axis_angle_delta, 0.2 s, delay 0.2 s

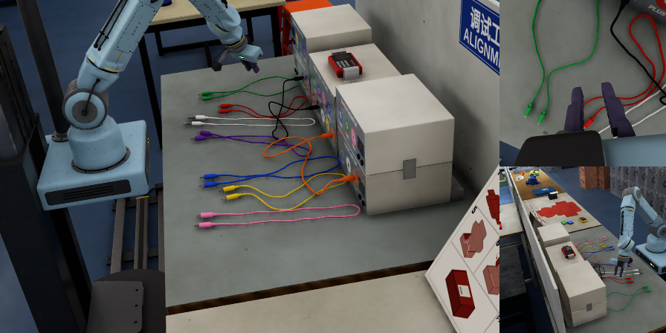R 531 271 117, 32 24 -92, 61 -79 1, 23. Base. Camera 380 -1637 889, 5 86 -51, 99 -13 -11

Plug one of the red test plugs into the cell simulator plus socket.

position: -3.3 -0.7 0.0; rotation: 0.01 0.01 1.00 36.4; gripper: 2.4
base: 0.0 0.0 0.0
